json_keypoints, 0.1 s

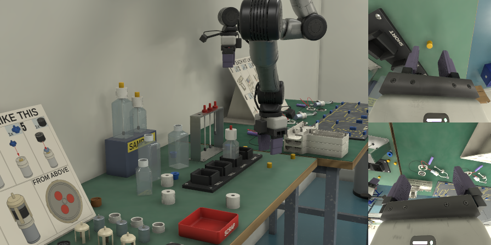R 196 -193 281, 0 0 -100, 0 -100 0, 94. L 42 226 62, 0 0 -100, -64 77 0, 44. Base. Camera 65 1759 479, 15 -96 -21, -99 -15 -2
{"right": {"points": [196.1, -193.2, 401.5, 196.1, -136.2, 281.5, 196.0, -250.2, 281.5]}, "left": {"points": [41.8, 226.1, 181.9, 21.0, 250.0, 61.9, 62.1, 201.1, 62.0]}, "base": [0.0, 0.0, 0.000]}

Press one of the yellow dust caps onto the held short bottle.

{"right": {"points": [196.1, -193.3, 401.6, 196.1, -136.3, 281.6, 196.1, -250.3, 281.5]}, "left": {"points": [42.6, 226.7, 153.9, 26.6, 244.9, 33.9, 58.1, 207.4, 34.0]}}
